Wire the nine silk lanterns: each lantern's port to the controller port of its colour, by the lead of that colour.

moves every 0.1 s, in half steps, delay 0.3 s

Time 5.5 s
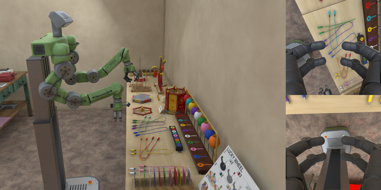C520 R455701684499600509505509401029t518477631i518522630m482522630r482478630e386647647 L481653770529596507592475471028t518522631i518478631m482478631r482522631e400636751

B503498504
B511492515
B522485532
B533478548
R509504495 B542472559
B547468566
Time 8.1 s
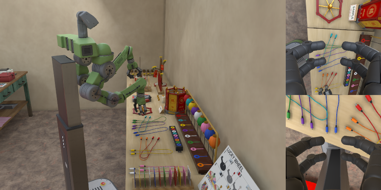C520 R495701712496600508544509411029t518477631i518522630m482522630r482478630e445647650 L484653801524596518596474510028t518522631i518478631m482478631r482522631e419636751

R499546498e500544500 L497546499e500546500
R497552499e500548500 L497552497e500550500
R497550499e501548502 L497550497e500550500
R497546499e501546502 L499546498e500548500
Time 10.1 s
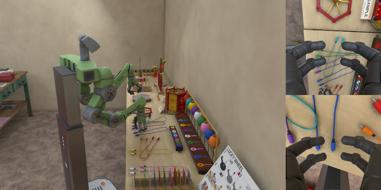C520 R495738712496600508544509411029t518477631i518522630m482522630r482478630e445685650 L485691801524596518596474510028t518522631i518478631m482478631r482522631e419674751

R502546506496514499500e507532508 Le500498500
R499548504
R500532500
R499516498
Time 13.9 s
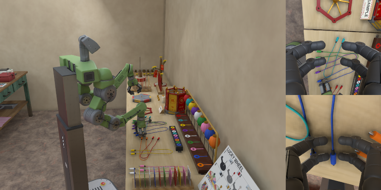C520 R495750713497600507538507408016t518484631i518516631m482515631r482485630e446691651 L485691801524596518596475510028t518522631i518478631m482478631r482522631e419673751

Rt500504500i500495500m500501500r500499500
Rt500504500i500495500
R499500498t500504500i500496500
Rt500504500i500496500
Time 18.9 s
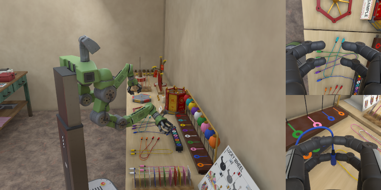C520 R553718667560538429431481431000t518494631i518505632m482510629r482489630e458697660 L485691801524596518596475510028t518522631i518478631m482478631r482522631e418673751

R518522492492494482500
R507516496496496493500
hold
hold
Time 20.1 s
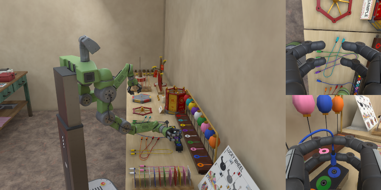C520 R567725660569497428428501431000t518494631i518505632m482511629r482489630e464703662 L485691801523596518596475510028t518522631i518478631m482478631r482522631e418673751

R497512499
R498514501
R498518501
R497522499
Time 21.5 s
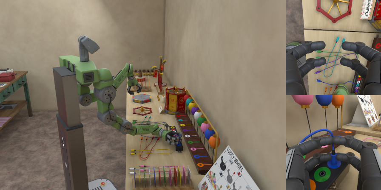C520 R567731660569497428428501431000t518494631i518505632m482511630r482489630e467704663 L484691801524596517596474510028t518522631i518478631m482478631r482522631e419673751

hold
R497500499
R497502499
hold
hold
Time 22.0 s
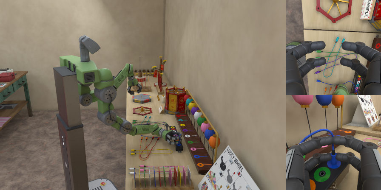C520 R567731660569498428428501431000t518494631i518505632m482511630r482489630e466704663 L485691801523596518596475510028t518522631i518478631m482478631r482522631e418673751

hold
Rt500524478
Rt500517484i500474476m500475480r500525480
Rt500501494i500494492m500492494r500508494
Rt500489499i500511498m500506500r500494500
Rt500488500i500514500m500508501r500492501
Rt500489502i500515502m500509501r500491501
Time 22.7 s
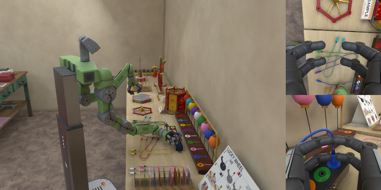C520 R567731660569497428428501431000t518494631i518505632m482511630r482489630e466704663 L485691801524596518596475510028t518522631i518478631m482478631r482522631e418673751

Rt500496501i500507501m500505501r500495501
Rm500501500r500499500
R496498501t500501500
R489498510m500499500
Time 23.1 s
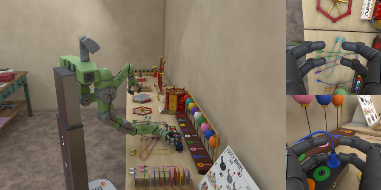C520 R567732660569497428428501431019t518482631i518517630m482518630r482482630e466704663 L485691801523596518596475510028t518522631i518478631m482478631r482522631e418673751

R480496522
R469492534
R461488541
R457480542
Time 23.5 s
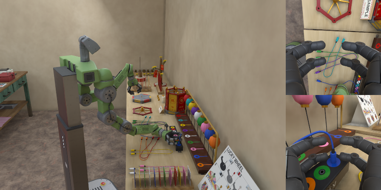C520 R566732661569497428428501431022t518481631i518519630m482519630r482481630e466704663 L485691801524596518596475510028t518522631i518478631m482478631r482522631e418673751

R460468539
R468458530500502500500
R476456523
R487470513
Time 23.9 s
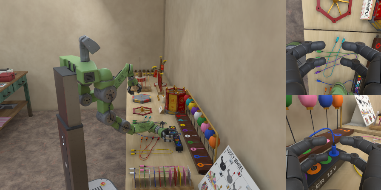C520 R558729669569497428428501431022t518481631i518519630m482519630r482481630e462704665 L485691801523596518596475510028t518522631i518478631m482478631r482522631e418673751

R495488504
hold
hold
R485506505506502504500
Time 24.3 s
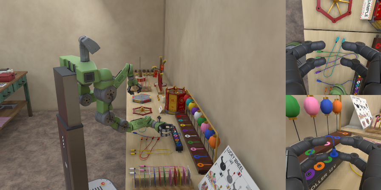C520 R553721675569498427427501431022t518481631i518519630m482519630r482481630e460703665 L485691801524596517596475510028t518522631i518478631m482478631r482522631e418673751

R468512513515502512500
R454514520527502524500
R442514528538500538500
R423514541547500551500
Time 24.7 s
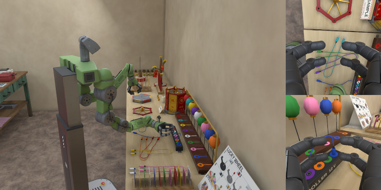C520 R552722675568500427427501432022t518481631i518519630m482519630r482481630e459703666 L485691801523596518596475510028t518522631i518478631m482478631r482522631e418673751

R409514555550498559500
R400514566549492563500
R398514571547488562500
R396514574544484561500
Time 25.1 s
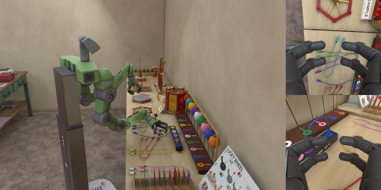C520 R539726682563535431427499432022t518481631i518519630m482519630r482481630e454700663 L485691801523596517596475510028t518522631i518478631m482478631r482522631e418673751

R398516573544482559500
R398518573545480557500e494482487
R402520572546480554500e493490486
R417522560543482546500
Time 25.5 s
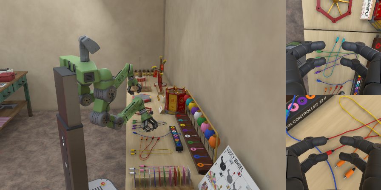C520 R517731697542579456436491424022t518481631i518519630m482519630r482481630e450695660 L485691801523596517596475510028t518522631i518478631m482478631r482522631e418673751

R436524547536482538500
R458524531526486525500
R478524516513494513500
R489518506506498504500
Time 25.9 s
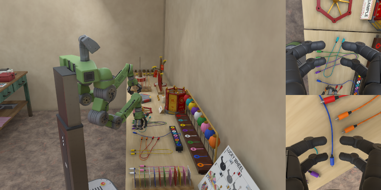C520 R496736712512599488451495413022t518481631i518519630m482519630r482481630e448693657 L485691801523596517596475510028t518522631i518478631m482478631r482522631e418673751

hold
hold
hold
R497518497501510502500
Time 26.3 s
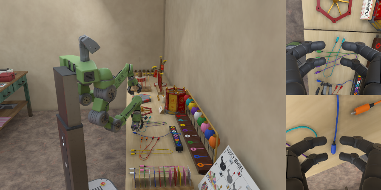C520 R490741718501600500457500410022t518481631i518519630m482519630r482481630e448698656 L485691801523596517596475510028t518522631i518478631m482478631r482522631e418673751

R494534496501518502500
R496538495501514502500
R497534497
R499526498
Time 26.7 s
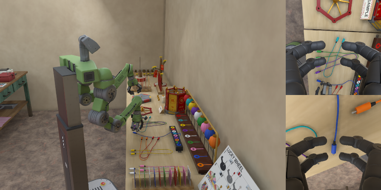C520 R489742717500600500455500411022t518481631i518519630m482519630r482481630e447699655 L485691801524596518596475510028t518522631i518478631m482478631r482522631e418673751

R497518499
R499510498
hold
hold
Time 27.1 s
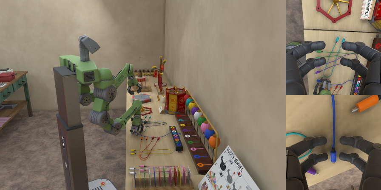C520 R489750717499600500450500414022t518481631i518519630m482519630r482481630e447702654 L485691801524596518596475510028t518522631i518478631m482478631r482522631e418673751

Rt500502500i500498500m500497500r500503500
Rt500504500i500495500m500495500r500505500
hold
Rt500503500i500496500m500495500r500505500
R497500499t500503500i500496500m500495500r500505500
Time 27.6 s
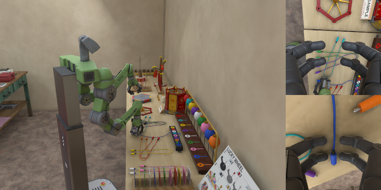C520 R489751717499600500450500414021t518482630i518519630m482518630r482482630e447703654 L485691801524596517596475510028t518522631i518478631m482478631r482522631e418673751

Ri500496500m500495500r500505500
Rt500503500i500496500m500501500r500499500
Rt500504500i500496500
Ri500496500
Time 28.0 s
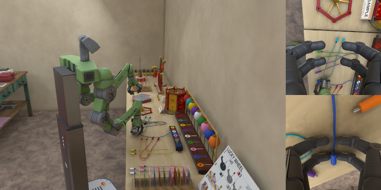C520 R489751717499600500450500414011t518487630i518513630m482513631r482487631e447703654 L485691801524596518596475510028t518522631i518478631m482478631r482522631e418673751

Rt500504500i500495500
Rt500503500
Rt500504500i500495500
Ri500495500
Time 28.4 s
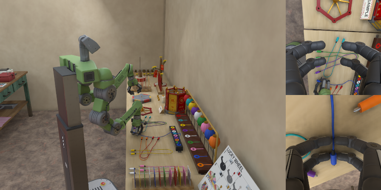C520 R489751717499600500450500414002t518491630i518509630m482514631r482486631e447703654 L485691801524596517596475510028t518522631i518478631m482478631r482522631e418673751

Rt500502500i500499500
Rt500509493i500486490m500486492r500514492
Rt500517486i500474478m500474481r500526481
Rt500523479i500467467m500468472r500532472
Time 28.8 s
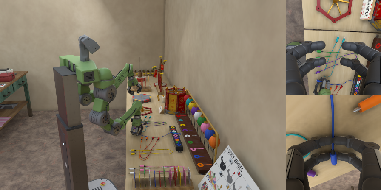C520 R489751717499600500450500414000t518493631i518507631m482514631r482486631e447703654 L485691801524596518596475510028t518522631i518478631m482478631r482522631e418673751

hold
Ri500468469m500469474r500531474
Rt500521481
hold
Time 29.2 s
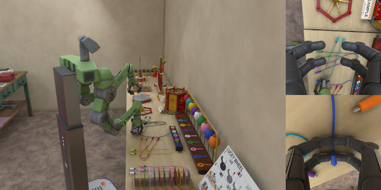C520 R489751717499600500450500414000t518494630i518505630m482510628r482489628e447703654 L485691801524596517596475510028t518522631i518478631m482478631r482522631e418673751

hold
Ri500468470
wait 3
R499498498
R499494498
R499486498
R499474498
R499462498
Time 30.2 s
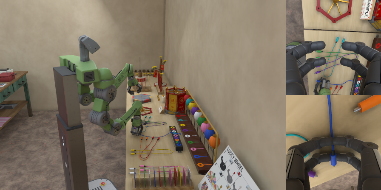C520 R489751717499600500450500414000t518494629i518505629m482510628r482489628e447703654 L485691801524596517596475510028t518522631i518478631m482478631r482522631e418673751

R498450501
R498446501
R499464498
R499486498
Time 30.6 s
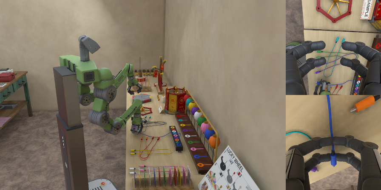C520 R489746717499600500450500414000t518494629i518505629m482510628r482489628e447701655 L485691801524596517596475510028t518522631i518478631m482478631r482522631e418673751

hold
hold
R501478497
R508454493499502496500
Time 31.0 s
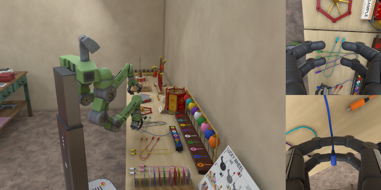C520 R489739717499600500450500414000t518494629i518505629m482510628r482489628e448697656 L485691801524596517596475510028t518522631i518478631m482478631r482522631e418673751

R528440484495512487500
R552434474492522475500
R578436463489524468500
R598444454487524462500
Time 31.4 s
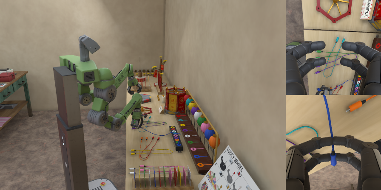C520 R490734717500600500449500414000t518494629i518505629m482510628r482489628e448695656 L485691801523596517596475510028t518522631i518478631m482478631r482522631e418673751

R606456445488520460500
R608466440488516460500
R608472433487516462500
R609478429487516462500
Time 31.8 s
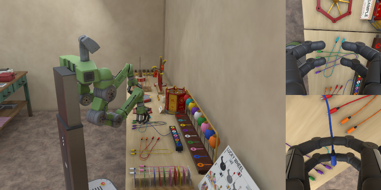C520 R506721709521597492436507423000t518494629i518505629m482510628r482489628e450689658 L485691801524596517596475510028t518522631i518478631m482478631r482522631e418673751

R607482423485514463500
R602486421483512463500
R598488416481510464500
R596490410479508465500
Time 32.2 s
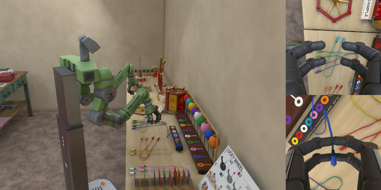C520 R530714696545587480431519430000t518494629i518505629m482510628r482489628e453692658 L485691801524596518596475510028t518522631i518478631m482478631r482522631e418673751

R593494407478508467500
R590496404476506468500
R585500401472504467500
R581502396468502469500
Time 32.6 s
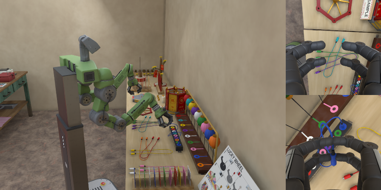C520 R553711678562570466431528433000t518494629i518505629m482510628r482489628e457697657 L485691801524596517596475510028t518522631i518478631m482478631r482522631e418673751

R576506394464500470500t501522481
R572510391461498471500
R569516387452494472500
R564526391445488475500
